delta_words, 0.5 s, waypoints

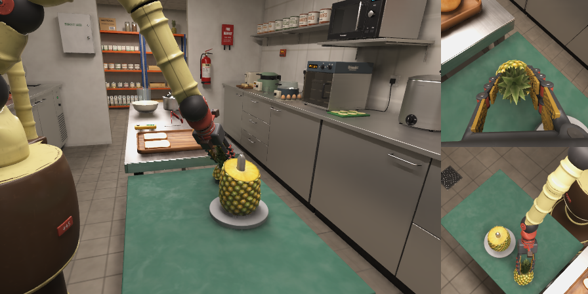R 18 357 898, 33 78 53, 91 -12 -39, 51. Camera 1299, 1 33 94, 100 -2 0

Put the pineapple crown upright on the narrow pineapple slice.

R right 33 up 130 near 48 tipnear 3 cw 32 tipright 2 close 6
